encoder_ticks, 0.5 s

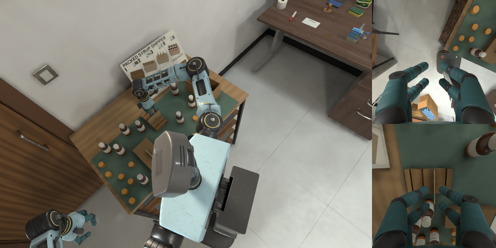R joints 105 66 -117 98 -86 77 53, 476 -350 141, 0 0 -100, -92 39 0, 18, tips 19 -17 131, 19 17 131, -19 17 131, -19 -17 131. L joints -13 126 28 118 -54 83 -51, 386 275 329, 0 0 -100, 0 -100 0, 20, tips 19 18 131, 19 -18 131, -19 -18 131, -19 18 131. Torso joints 780. Base. Camera -62 119 1148, 27 -39 -88, -92 -36 -12
3246,2795,719,3166,1074,2920,2656,18,19,-17,131,19,17,131,-19,17,131,-19,-17,131,1901,3484,2367,3394,1437,2992,1471,20,19,18,131,19,-18,131,-19,-18,131,-19,18,131,780,0,0,2048

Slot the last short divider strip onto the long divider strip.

3207,2788,709,3158,1056,2873,2660,18,19,-17,131,19,17,131,-19,17,131,-19,-17,131,1900,3484,2368,3393,1437,2992,1470,20,19,18,131,19,-19,131,-19,-19,131,-19,19,131,780,0,0,2048
